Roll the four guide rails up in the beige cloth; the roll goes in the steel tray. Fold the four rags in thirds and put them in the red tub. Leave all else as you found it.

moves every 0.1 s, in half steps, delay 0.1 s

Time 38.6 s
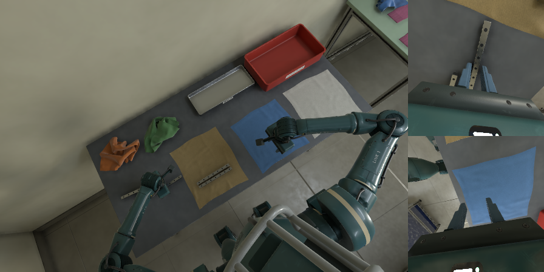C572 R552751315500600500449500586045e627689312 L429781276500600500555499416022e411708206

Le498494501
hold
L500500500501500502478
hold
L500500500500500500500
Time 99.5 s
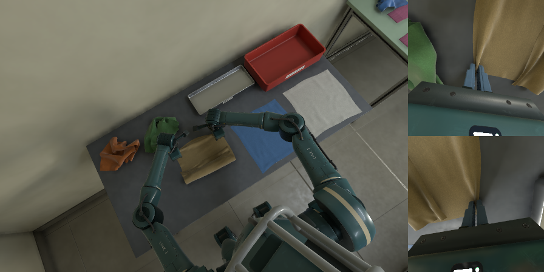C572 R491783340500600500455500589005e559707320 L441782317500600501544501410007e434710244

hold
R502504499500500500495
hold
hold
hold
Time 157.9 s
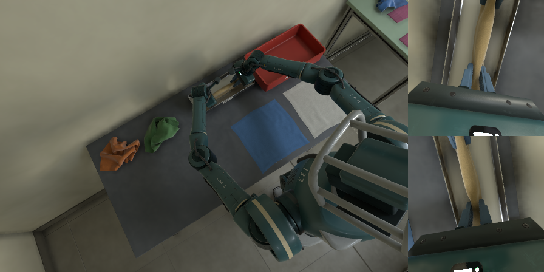C572 R514775404459591501449477583015e597708364 L484774387518592536551523417016e481711294

R492508510 L494506509497500499500
R493510511 L493508511
R495512510 L495510510
R495514510 L495512510
R495516510 L494512509
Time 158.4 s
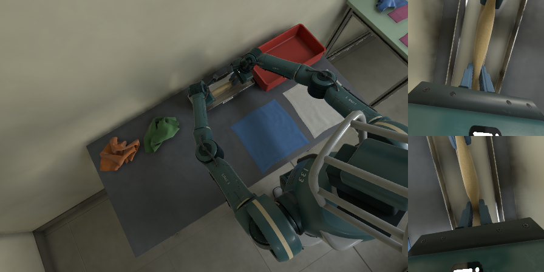C572 R512775407460592500449478583015e590708361 L483775389519592535552521417016e487710299

R494520509 L494514509
R497522507499502498500e428500452 L495518508
Re444500459 L498518504
R502522499 L501520497
hold
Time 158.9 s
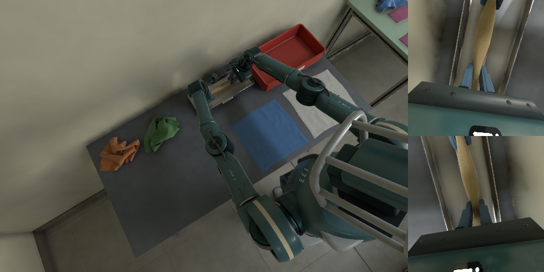C572 R511776409460592499449478583015e579706354 L481775391519592535551521417016e496707304

hold
L501518497
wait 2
R503520498e507510503 Le539496518
Le539496518
Le539496518
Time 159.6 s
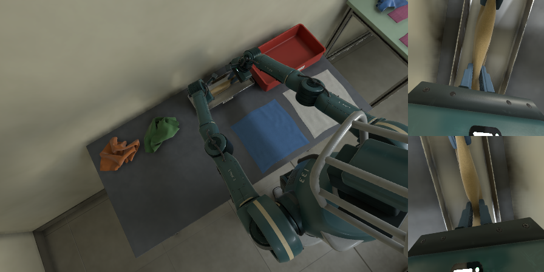C572 R511776409460592500449478583015e579706354 L481775392519592536551522417016e495708303

Le539496518
Re490504492 Le539496518
Le533498515
Re487502490 Le533498515
R502518499 Le533498515
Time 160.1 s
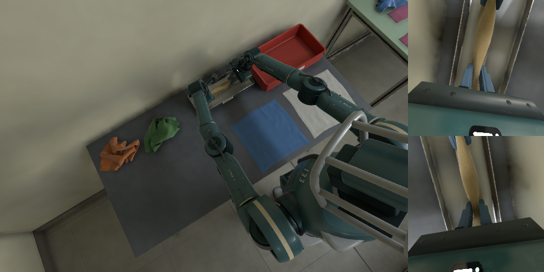C572 R511776409460592500449478583015e581707355 L481775392519592536551522417016e495708303

Le533498515
Le533498515
Le533498515
Le533498515
Le533498515
Le533498515
Le533498515
Le533498515
Le533498515
Le533498515
Le533498515
Le533498515
Le533498515
Le533498515
Le533498515
Le533498515
Le533498515
Le533498515
Le533498515
Le533498515
Le533498515
Le533498515
Le533498515
Le533498515
Le533498515
Le533498515
Le533498515
Le533498515
Le533498515
Le533498515
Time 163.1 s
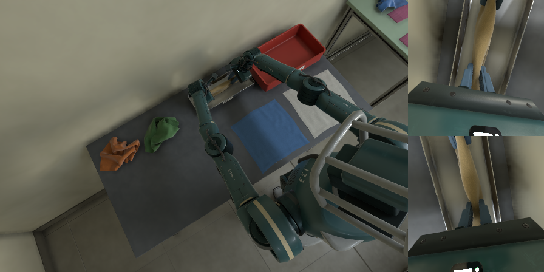C572 R511776409460592500449478583015e580707355 L481775392519592536551522417016e495708303

Le533498515
Le533498515
Le533498515
Le533498515
Le533498515
Le533498515
Le533498515
Le533498515
Le533498515
Le533498515
Le533498515
Le533498515
Le533498515
Le533498515
Le533498515
Le533498515
Le533498515
Le533498515
Re489502490 L501516497e529500513
R502514499 L500512500e520500509
R501510502500500500500 L500508500498500501500e492506495
R499506503503500501500 L500506500501500502500e466514483
R502504499 L499502498e466508479
R502502499501502502500 L501500497504502502500
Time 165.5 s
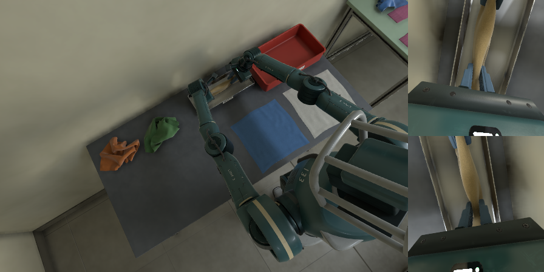C572 R510776409460592501449477583015e582707356 L481775392518592536551522417016e494708303

R502500499501502502505 L500498500504502502505
R500500500504500502500
R499502503503500501510 L501500502501500502510
R499500503503500501507 L499500503504500502507
R498500501503500501509 L497500502504500502509
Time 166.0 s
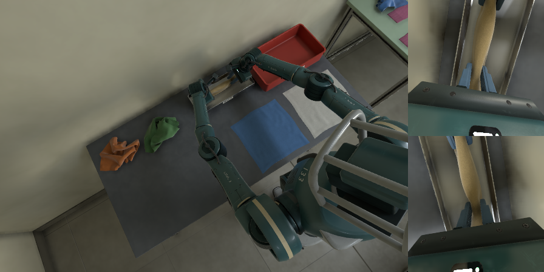C572 R510776409458591503449474582025e588709359 L481774392517591537550525417025e490709300

R501502502
R502500503501500502518 L498498501503500501518
R499498503502500503500 L498496501504500502500
R498494501504500502513 L498496501504500502513
R500492500 L501494502
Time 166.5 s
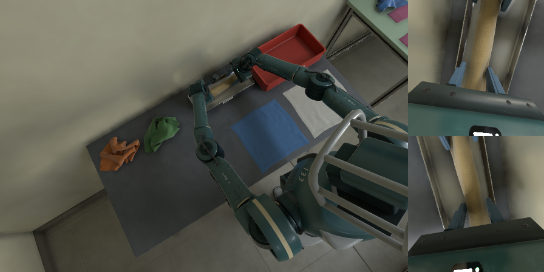C572 R510775410457590505450472582045e590709360 L481774392515590540550528418045e487709298

R500488500501500502503 L500490500500500500503
R502484499500500500500 L499482498
R502476496 L501474494
R505468492 L505468492
R507462489 L505462490
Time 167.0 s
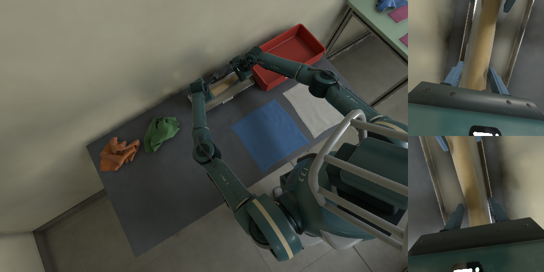C572 R510771410457590506450471582057e593708362 L481770392515590541550529418057e484708297

R507456489 L508456490
R507456489500500500503 L507458489500500500503
R507460489 L507462489
R506468491 L506466491
R505478492 L504476495
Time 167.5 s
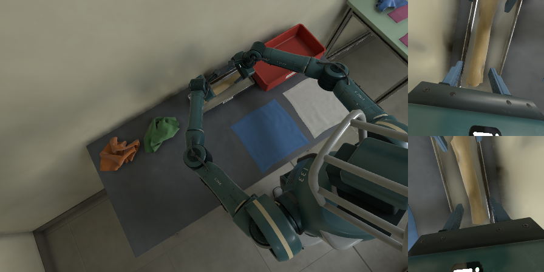C572 R512760407457590506450470582060e601703367 L483759389514590541550529418060e477704292

R502486496 L502486496
hold
hold
R500500500
hold
R504500495499500498496 L502500496500500500496
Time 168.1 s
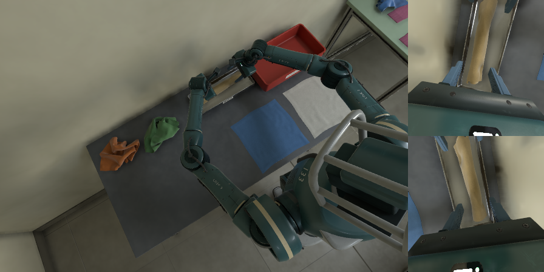C572 R513757406457590506450471582060e603702368 L483756388515590541550529418060e475702291

R512498488498502497500 L509502488497500502500
R523498481499502494492 L519502477492498502493
R535498474499502491500 L525502468490498504500
R544498468497502488496 L529504463488498503496
R549496465496502486500 L533506458488498503500
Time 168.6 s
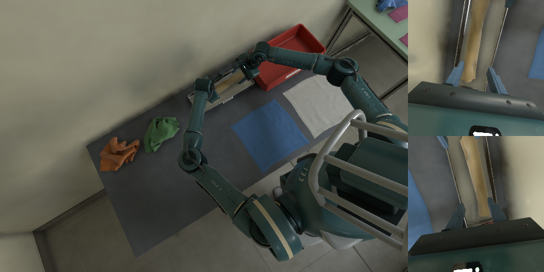C572 R518757401461592506450474583048e608701369 L487756383512592536550526417049e473701289

R552498463496502486496 L535506455486498504496
R556498461498502485500 L537506454484498505500
R557498463497502483496 L537506456486498504496
R554500466495502484500 L533506458486498504500
R554504469496500486497 L530508461486498504497
